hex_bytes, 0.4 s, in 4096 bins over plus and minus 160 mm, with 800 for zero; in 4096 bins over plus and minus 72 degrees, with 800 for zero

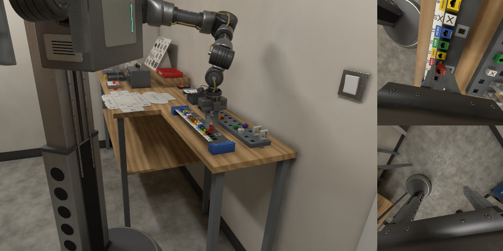R -160 32 310, 0 100 0, -24 0 -97, 110. L 108 403 1017, 0 100 0, 93 0 37, 22. Base. Camera 479, 1 37 93, 100 -3 0

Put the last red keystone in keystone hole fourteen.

8008008008008008000008157D88AF800800800E37800800800
